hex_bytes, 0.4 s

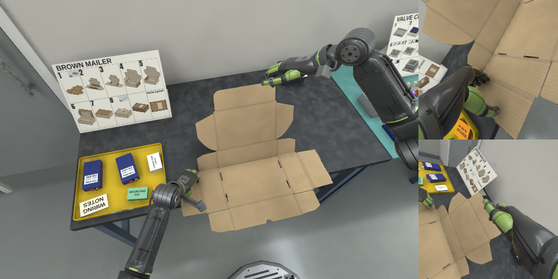R 219 506 498, -8 100 -4, -76 -4 65, 0, tips 64 96 80, 24 80 104, 5 84 111, -13 78 106, -32 69 91. L -77 832 309, -1 100 0, -38 0 -93, 71, tips 15 -5 125, 21 -91 126, 5 -91 125, -12 -93 122, -28 -93 108. Base. Camera 848, -1 84 54, 100 1 0

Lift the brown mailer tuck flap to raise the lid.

77838088171F700803FFF8008008008008008008008008008008008008008008008097FA7FD8008008003DF800800800800800800800800800800800800800800800800800800
